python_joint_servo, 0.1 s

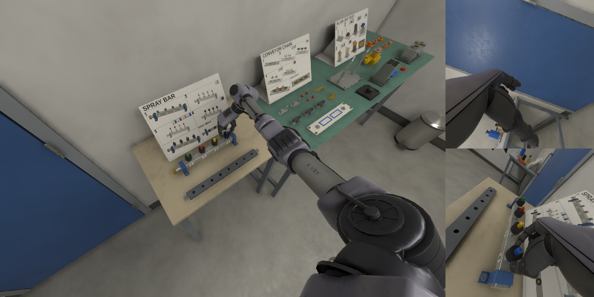R joints 40 37 46 64 -88 -84, 538 -527 941, 0 0 -100, 52 85 0, 18, tips 15 23 125, 22 70 126, 5 44 74, -11 40 66, -27 37 59. L joints -10 24 110 154 41 -161, 504 376 930, 42 55 -72, -89 9 -45, 96, tips 15 12 123, 26 -105 124, 5 -106 125, -16 -106 122, -40 -102 103. Torso joints 554. Base. Head -53 56. Camera 203 -57 1655, 34 -44 -83, -80 -60 0
right.servo_j([0.705, 0.654, 0.797, 1.123, -1.536, -1.464])
right.gripper.move(0.018)
right.move_thumb(0.015, 0.023, 0.125)
right.move_index(0.022, 0.070, 0.126)
right.move_middle(0.005, 0.044, 0.074)
right.move_ring(-0.011, 0.040, 0.066)
right.move_little(-0.027, 0.037, 0.059)
left.servo_j([-0.172, 0.419, 1.920, 2.686, 0.717, -2.805])
left.gripper.move(0.096)
left.move_thumb(0.015, 0.012, 0.123)
left.move_index(0.026, -0.105, 0.124)
left.move_middle(0.005, -0.106, 0.125)
left.move_ring(-0.016, -0.106, 0.122)
left.move_little(-0.040, -0.102, 0.103)
torso.move(0.554)
base.move(0.000, 0.000, 0.000)
head.move(-0.923, 0.979)

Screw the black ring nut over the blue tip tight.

right.servo_j([0.894, 0.615, 0.504, 1.012, -1.578, -1.710])
right.move_index(0.022, 0.069, 0.125)
right.move_middle(0.005, 0.044, 0.073)
right.move_ring(-0.011, 0.041, 0.065)
left.servo_j([-0.170, 0.419, 1.918, 2.689, 0.717, -2.807])
